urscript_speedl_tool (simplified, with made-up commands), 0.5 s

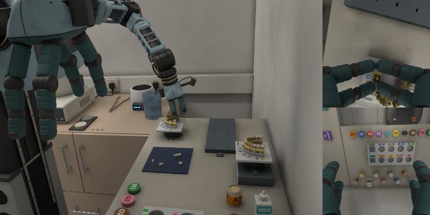R -127 114 333, 0 100 0, 23 0 97, 112, tips 19 -66 131, 19 66 131, -19 66 131, -19 -66 131. L 41 423 1005, 23 97 1, 3 1 -100, 0, tips 19 7 109, 19 -9 108, -19 -9 109, -19 9 109. Base. Camera 489, -3 36 93, 100 8 0

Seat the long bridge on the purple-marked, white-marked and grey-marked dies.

right: speedl(in_tool([0.000, 0.000, 0.000, 0.00, 0.00, 0.00]), a=5)
right: rq_move(0)
right: set_thumb([0.000, 0.000, 0.000])
right: set_index([0.000, 0.000, 0.000])
right: set_middle([0.000, 0.000, 0.000])
right: set_ring([0.000, 0.000, 0.000])
left: speedl(in_tool([0.000, 0.000, -0.002, 0.00, 0.00, 0.00]), a=5)
left: rq_move(220)
left: set_thumb([0.000, 0.010, 0.001])
left: set_index([0.000, -0.006, 0.000])
left: set_middle([0.000, -0.008, 0.000])
left: set_ring([0.000, 0.009, 0.002])
set_base([0.000, 0.000, 0.000])
